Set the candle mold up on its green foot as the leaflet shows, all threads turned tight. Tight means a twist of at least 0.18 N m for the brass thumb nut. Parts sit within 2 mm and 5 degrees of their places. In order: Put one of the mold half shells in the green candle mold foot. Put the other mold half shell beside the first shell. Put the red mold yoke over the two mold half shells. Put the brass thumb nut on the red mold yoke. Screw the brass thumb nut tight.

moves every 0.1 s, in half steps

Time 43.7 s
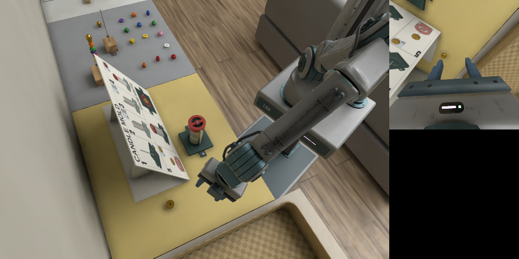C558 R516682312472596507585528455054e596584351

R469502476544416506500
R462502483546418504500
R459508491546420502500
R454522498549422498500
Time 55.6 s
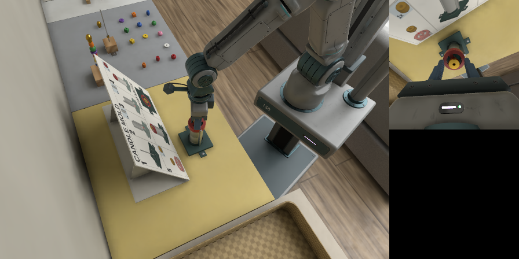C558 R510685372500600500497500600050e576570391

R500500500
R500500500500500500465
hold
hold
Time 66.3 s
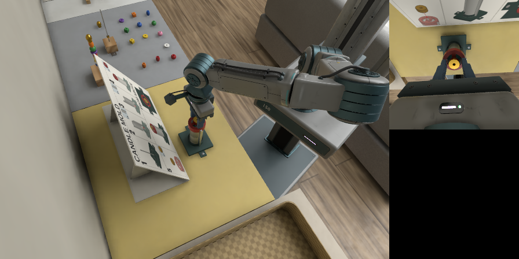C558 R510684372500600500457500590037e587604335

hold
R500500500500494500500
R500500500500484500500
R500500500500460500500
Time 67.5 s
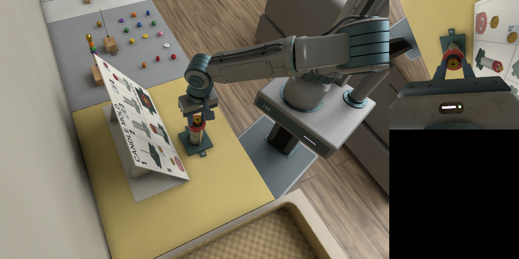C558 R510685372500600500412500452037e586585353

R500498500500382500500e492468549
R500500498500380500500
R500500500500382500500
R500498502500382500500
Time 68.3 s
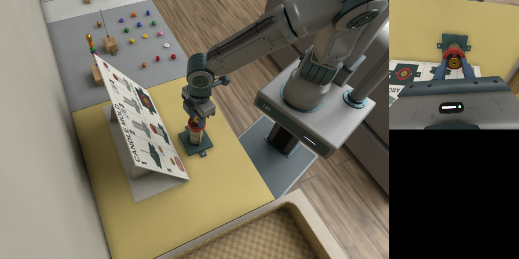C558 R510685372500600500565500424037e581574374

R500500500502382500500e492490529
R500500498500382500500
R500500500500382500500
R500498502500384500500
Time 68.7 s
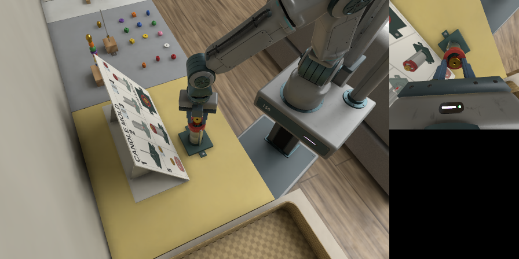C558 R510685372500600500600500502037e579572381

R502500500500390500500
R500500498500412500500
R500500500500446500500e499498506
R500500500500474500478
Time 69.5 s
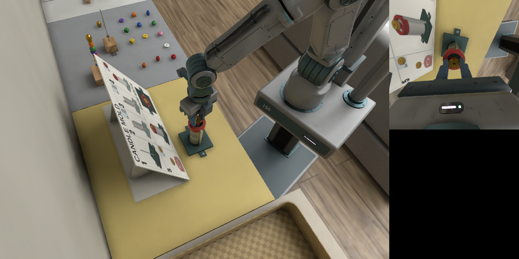C558 R510685372501600501576499565027e577571385

R496500499500518502500
R496500499500542502500
R496500499500576502500
R496500499500602502500
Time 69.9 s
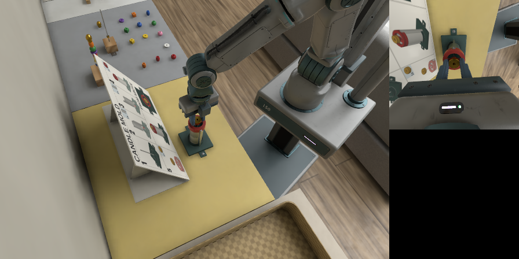C558 R510685372501600501592499539027e578572384

R496500499500614502500e510506469
R496500499500620502500
R496500499500622502500
R496500499500622502500
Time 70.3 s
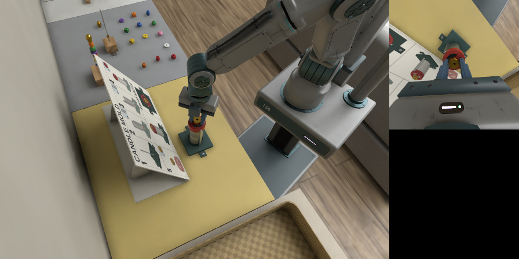C558 R510685372501600500590500456027e580573378

R496500499500620502500e513514459
R496500499500620502500
R496500499500622502500
R496500499500622500500e512522453
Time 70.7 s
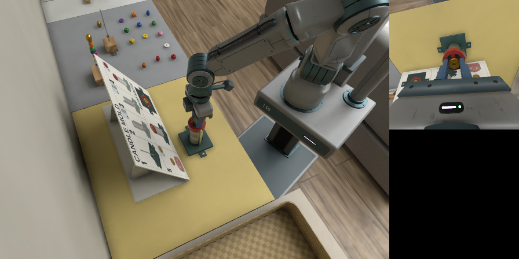C558 R510685372501600500522500403027e582576370

R496500499500622500500
R496500499502622502500
R496500499502620502500e513532443
R496500499500620500500
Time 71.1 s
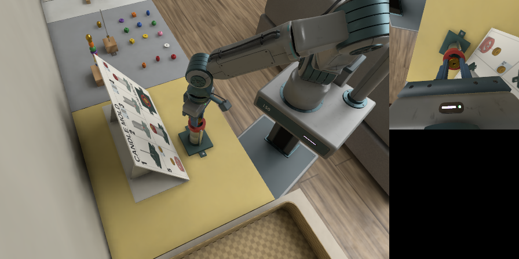C558 R510685373501600500439500421027e585582359

R496500499500622500500
R496500499502622500500e509546443
R496500499502622500500
R496500499502622502500
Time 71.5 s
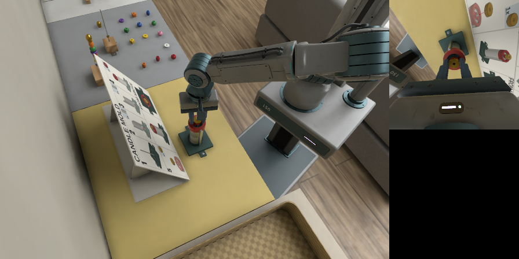C558 R510685373501600500400501498027e586590348

R496500499502620502500e505552446
R496500499502618502500
R496502499502612502500
R496502499500590502500e502544468
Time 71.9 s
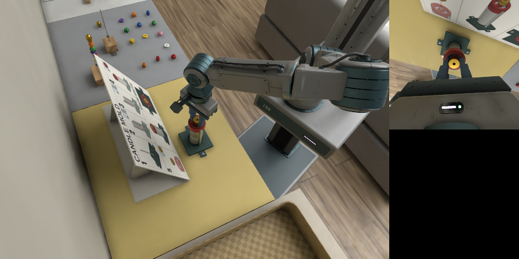C558 R510684372501600500433500574027e587600338

R496502499500558502500
R496502499502530500500
R496502499502514500500
hold
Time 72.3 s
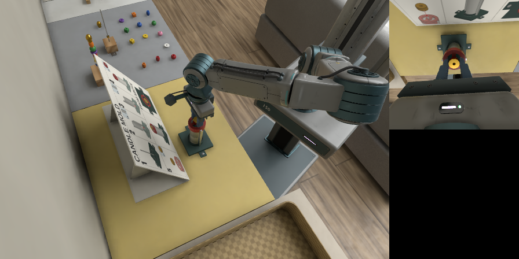C558 R510684372501600500456500590027e587605335

R496500499500502502500
hold
R496500499500500502510
hold
hold
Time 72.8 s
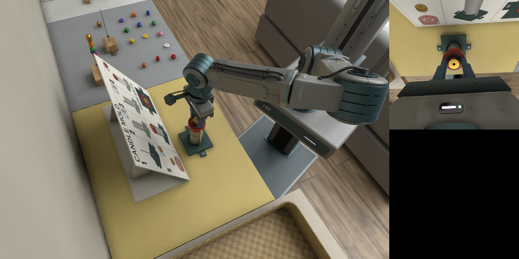C558 R510684372501600500456500590037e587605335

R500500498
R502500498500496500500
R500500500500484500500
R500500500500460500500
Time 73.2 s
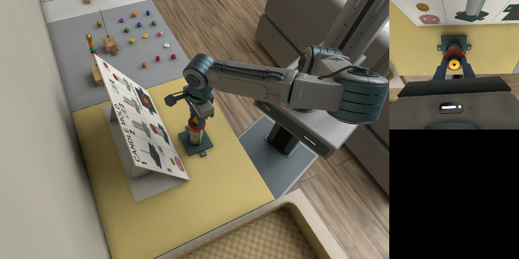C558 R510685372501600500452500587037e587604336

R500500500500426500500
R500500502500400500500e500458532
R500498502498388500500
R500498500498384500500
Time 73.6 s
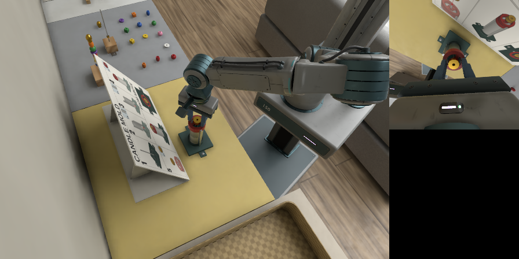C558 R510685372500600500407500538037e587595343

R500498500500382500500e496454544
R500500500500382500500
R500500500500382500500
R500498502500380500500e493462552
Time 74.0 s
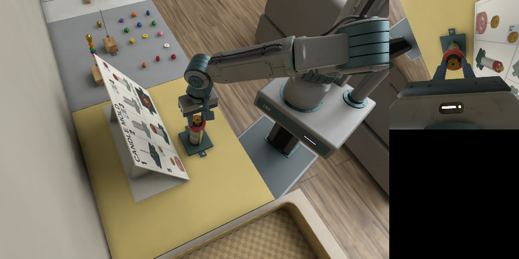C558 R510685372500600501412501452037e586585353

R500498500500380500500
R500500498500382500500
R500500500500382500500e488472549
R500500502500382500500
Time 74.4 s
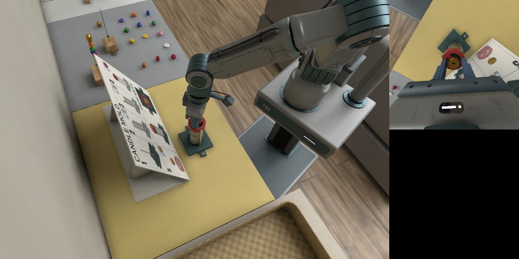C558 R510685372500600501482501402037e584578364

R500500500500382500500
R500498500500382500500e489484541
R500498500500382500500
R500500500500382500500
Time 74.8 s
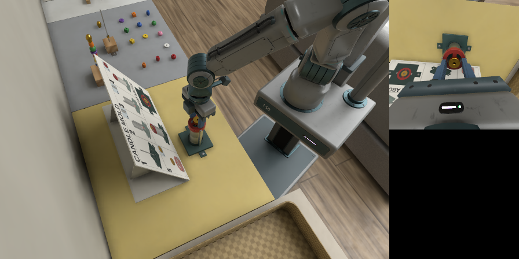C558 R510685372500600500565500424037e581574374

R500500502500382500500
R500500500500382500500
R500500498500382500500e491494525
R500498500500386500500
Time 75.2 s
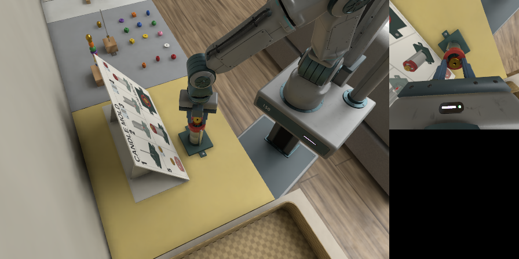C558 R510685372500600500600500502037e579572381

R500500500500390500500
R500500502500412500500
R500500500500444500500
R500500500500472500478
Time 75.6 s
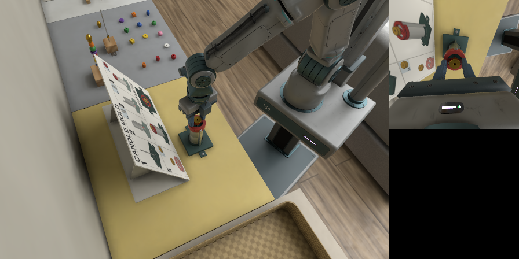C558 R510685372500600500579500562037e577571386

hold
hold
hold
R498500498500506502500
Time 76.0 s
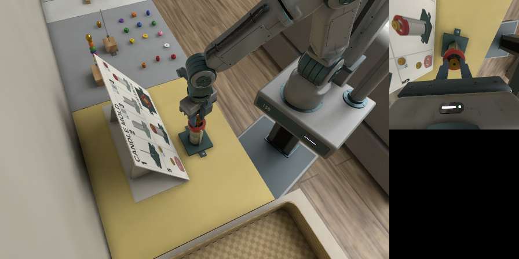C558 R510685373501600500576499565027e577571386

R498500498500518502500
R498500498500542500500
R498500498500576500500e507504479
R496500498500602500500
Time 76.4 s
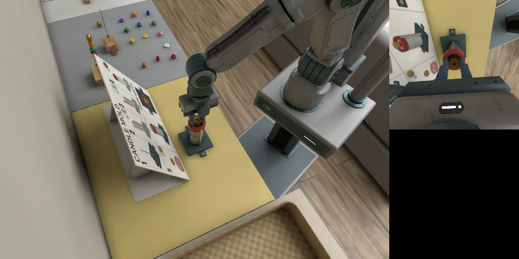C558 R510685373501600500595499530027e578572384

R496500498500614500500
R496500498500618502500e510508467
R496500498500620502500
R496500498500622502500
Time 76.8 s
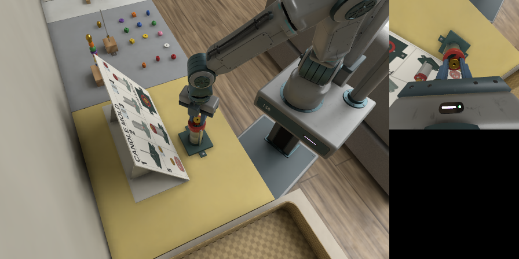C558 R511685373501600500584500446027e580573377

R496500498500622502500e511514461
R496500498500622502500
R496500498500622502500
R494500497500620500500e512522451
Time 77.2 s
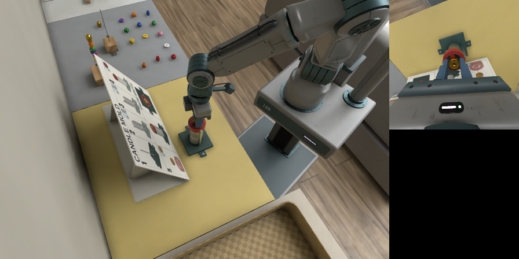C558 R511685373501600500511500401027e582576370

R494500497500620500500
R496500499500622502500
R496500499502622502500e513532445
R496500499502622502500
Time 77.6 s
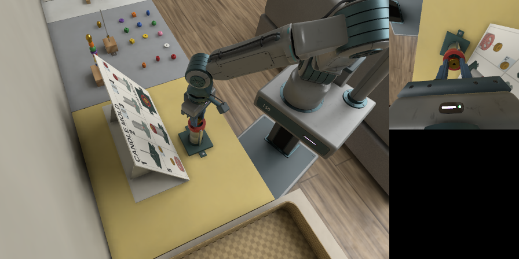C558 R510685372501600500430501429027e585582359

R496500499502620502500e512542441
R496500499500620500500
R496500499500622500500
R496500499502622500500e507552444
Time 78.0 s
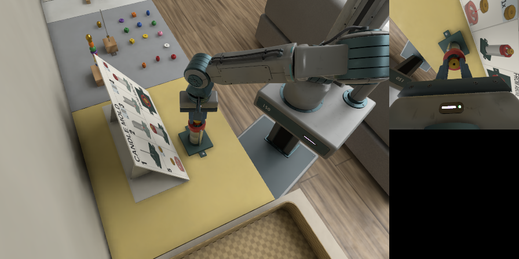C558 R510685372501600500400501509027e586590348

R498500500502620500500
R498500500502618502500
R498500500502612502500e501552458
R498500500502590500500
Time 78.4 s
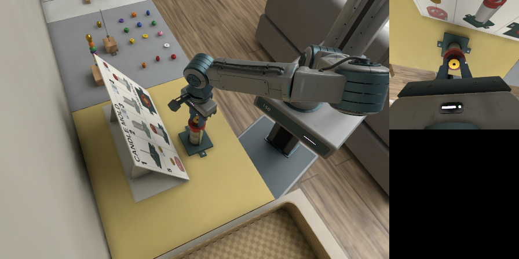C558 R510685372501600500440500580027e587601338

R498500500502558500500
R498500500500528502500
R498500500500510502500
hold
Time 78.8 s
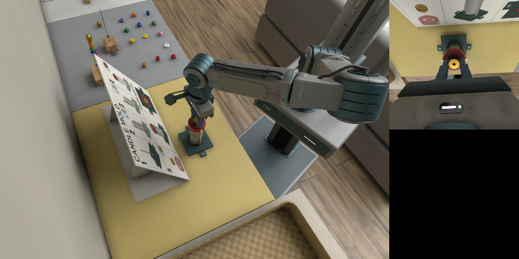C558 R510685372501600500456500590027e587604336

hold
R498500500500500500510
R498500500500500500509
hold
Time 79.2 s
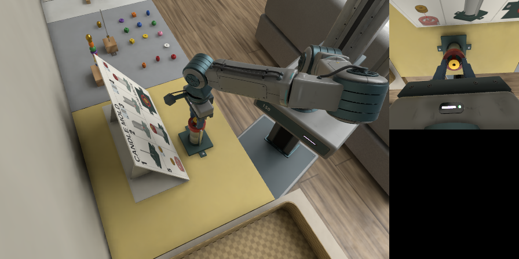C558 R510685372501600500457500590036e587604336

hold
R500500500500494500500
R500500500500484500500
R500500500500460500500
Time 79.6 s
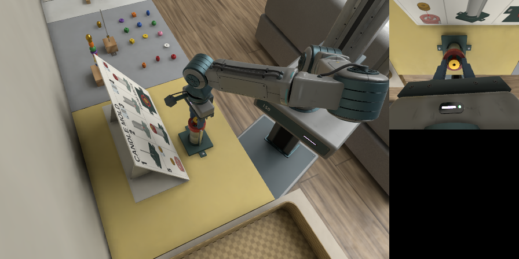C558 R510685372501600500449500586036e587603336

R500500500500426502500e503472521
R500500502500400500500
R500500500500388500500
R500498500500382500500e499452542
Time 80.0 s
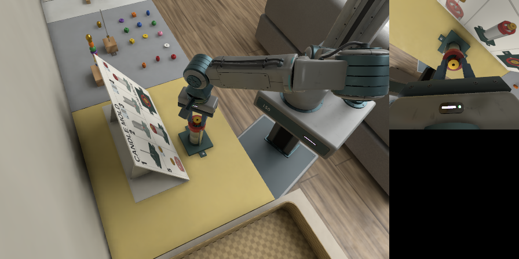C558 R510685372500600500404500528036e587595343

R502498500500382500500
R500500500500382500500
R500500500500382500500e491458551
R500498500500382500500
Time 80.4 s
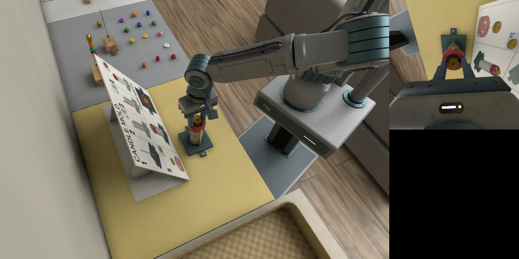C558 R510685372500600501418500443036e586586353

R500498500500382500500
R500498502500380500500e490470549
R500500500500382500500
R500500498500382500500
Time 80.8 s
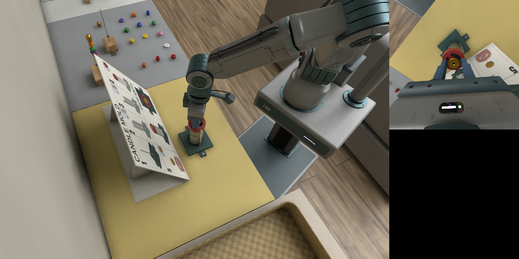C558 R510685372500600500493500400036e584579364

R498498500500382500500
R498498502500382500500e489484541
R500500500500382500500
R502500500500382500500
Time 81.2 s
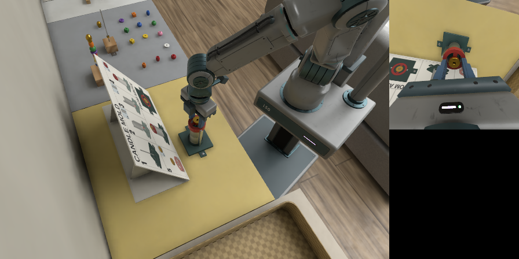C558 R510685372500600500573500431036e581574374

R500500502500382500500
R500500500500382500500
R500500498502382500500e491492525
R500498500500384500500
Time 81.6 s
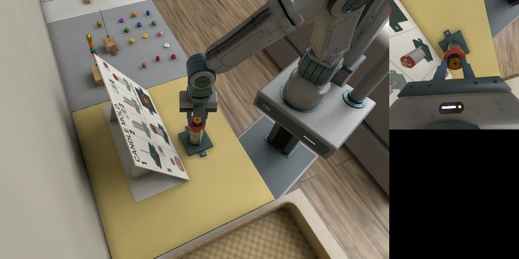C558 R510685372500600500599500513036e579572381

R500500500500390500500
R500500502500412500500
R500500500500444500500
R500500500500474500479
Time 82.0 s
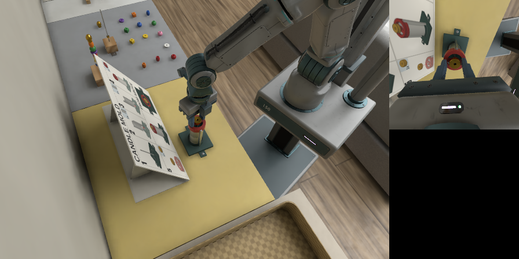C558 R510685372500600500577500564035e577571386

R500500500500492500500
hold
hold
R498500498500512502500
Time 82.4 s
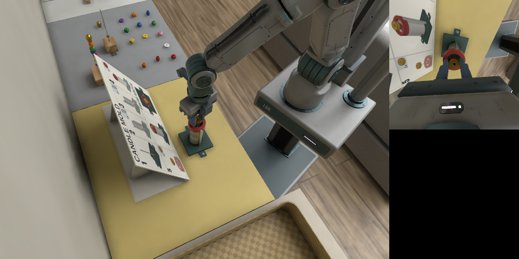C558 R510685373501600501576499564027e577571386

R498500498500530502500e506502487
R498500498500558500500
R498500498500588500500
R496500498500606502500
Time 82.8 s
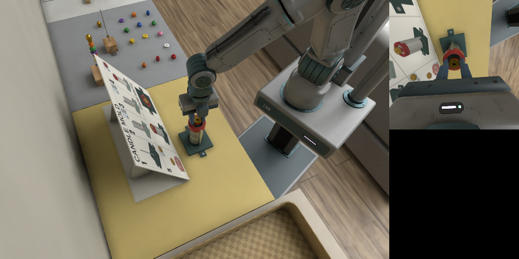C558 R510685373501600501598499520027e578572383

R496500498500610502500
R496500498500612502500e510510469
R496500498500612502500
R496500498500612502500
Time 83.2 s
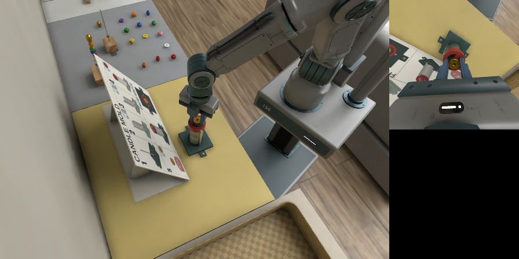C558 R511685373501600501582500443027e580573377

R496500498500612502500e511512463
R494500497500612502500
R494500497500610502500
R494500497500610502500e512520455
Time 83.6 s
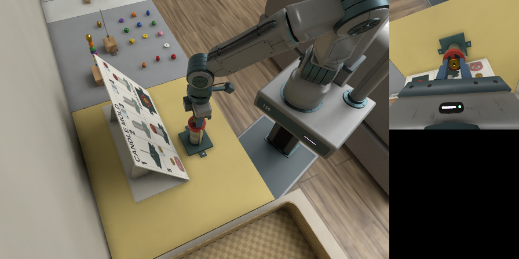C558 R511685373501600500515500401027e582576370

R494500497500612502500
R494500499500612502500
R494500499500612502500e513528449
R496500499502612502500
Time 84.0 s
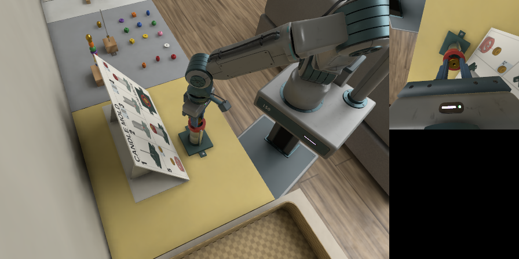C558 R510685372501600500438500422027e584581360

R496500499502612502500
R496500499500612500500
R496500499500612500500e507544446
R496500499502608500500
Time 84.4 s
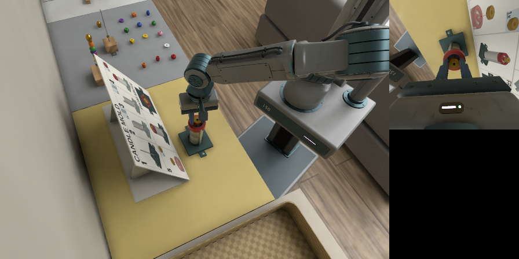C558 R510685372501600500400501492027e586589349

R496500499502604502500
R496500499502596502500
R498500500500586502500e503540464
R498502500500576502500
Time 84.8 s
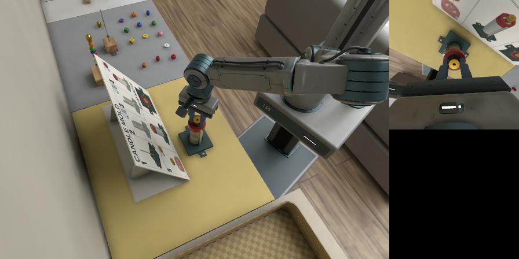C558 R510685372500600500416500554028e587597341

R498502502500570500500
R498502502500562500500
R498500500502552500500
R500500502502542500500
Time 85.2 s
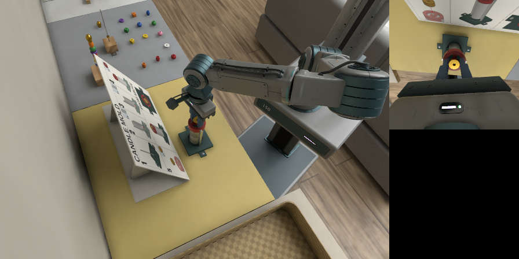C558 R510685372500600501445500584027e587602337

R500500502500532500500
R500500500500522500500
hold
hold
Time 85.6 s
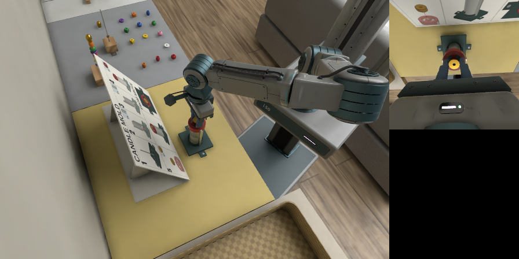C558 R510685372501600500456500590027e587604336

R500500500
hold
R500500500500508500500
R500500500500522500500e499514490
R500500500500536500500
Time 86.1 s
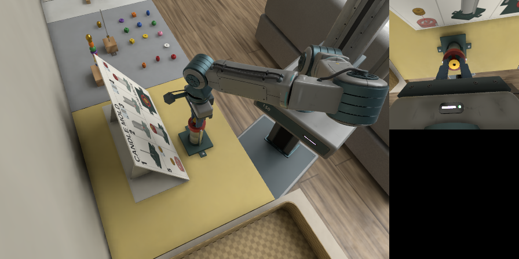C558 R510685372500600500466500594027e587605335

R500500500500546500500
R500500500500552500500
R500502500500554500500
R502502500500548500500e500526486
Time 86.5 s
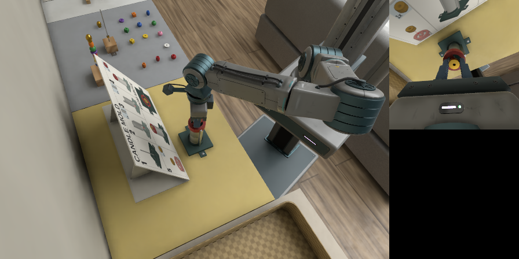C558 R510685372500600500503500600027e586609332

R502502500500538500500
R500502500502524500500
R500502500500512500500
hold
